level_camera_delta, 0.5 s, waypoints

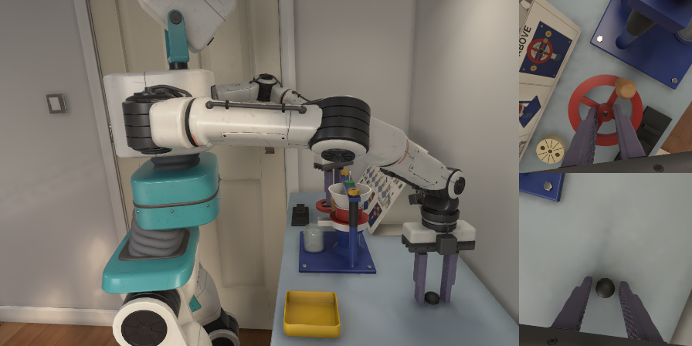R 348 478 643, 0 100 0, 100 0 -1, 44. L 226 414 1084, -1 100 0, -87 0 -49, 25. Base. Camera 495, -2 27 96, 100 6 0

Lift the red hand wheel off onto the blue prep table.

R500500500 L500556501500500500515
